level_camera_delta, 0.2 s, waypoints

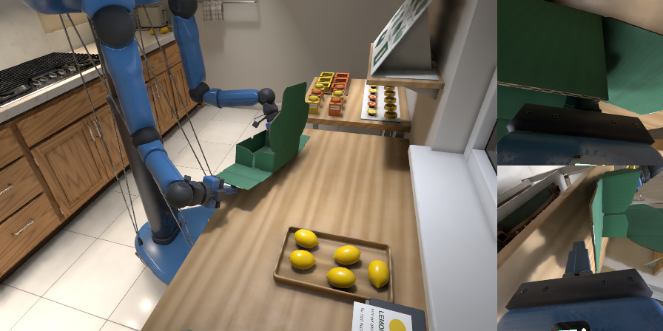R -95 668 844, 60 47 64, 24 -88 42, 0. L 110 707 1174, 30 87 -40, 48 22 85, 7. Base. Camera 728, -3 56 83, 100 6 0

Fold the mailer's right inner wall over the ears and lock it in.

R506486511486500508515 L499503498513500493493 B500500500
